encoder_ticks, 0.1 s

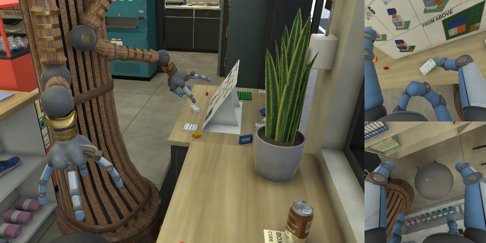R joints 21 -4 16 109 5 -99 99, 444 -500 898, 12 0 -99, -70 -71 -8, 195, tips 0 -110 179, 109 0 179, 0 109 179, -109 0 179. L joints 77 -46 -12 121 6 -44 63, 293 422 847, 38 41 -83, 74 -67 0, 80, tips 0 50 179, 140 0 161, 0 -50 179, 26 0 113. Torso joints 585. Base. Camera 1064 -957 1487, -46 77 -45, 86 52 0
2287,1999,2230,3289,2108,916,3172,195,0,-110,179,109,0,179,0,109,179,-109,0,179,2926,1522,1908,3425,2115,1547,2770,80,0,50,179,140,0,161,0,-50,179,26,0,113,585,0,0,2048

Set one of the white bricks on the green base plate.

2288,2000,2231,3288,2108,917,3171,195,0,-110,179,109,0,179,0,109,179,-109,0,179,2926,1533,1910,3409,2118,1553,2769,80,0,50,179,141,0,161,0,-50,179,26,0,113,585,0,0,2048
